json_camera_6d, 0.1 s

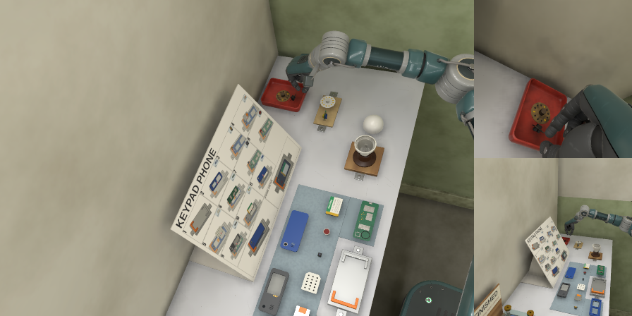R 192 -209 1341, 20 50 84, -81 -40 43, 0, tips 15 37 124, 16 57 125, 6 43 74, -10 40 65, -21 39 59. Base. Camera 1148, -20 -50 -84
{"arm": {"position": [0.192, -0.209, 1.341], "rotation": [-0.553, 0.767, -0.325, -0.809, -0.402, 0.429], "gripper": 0.000, "thumb": [0.015, 0.037, 0.124], "index": [0.016, 0.057, 0.125], "middle": [0.006, 0.043, 0.074], "ring": [-0.010, 0.040, 0.065], "little": [-0.021, 0.039, 0.059]}, "base": [0.000, 0.000, 0.000]}

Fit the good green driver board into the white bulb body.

{"arm": {"position": [0.228, -0.184, 1.316], "rotation": [-0.437, 0.813, -0.384, -0.877, -0.292, 0.381], "gripper": 0.000, "thumb": [0.016, 0.039, 0.123], "index": [0.017, 0.054, 0.124], "middle": [0.006, 0.043, 0.073], "ring": [-0.010, 0.040, 0.065], "little": [-0.021, 0.039, 0.059]}, "base": [0.000, 0.000, 0.000]}
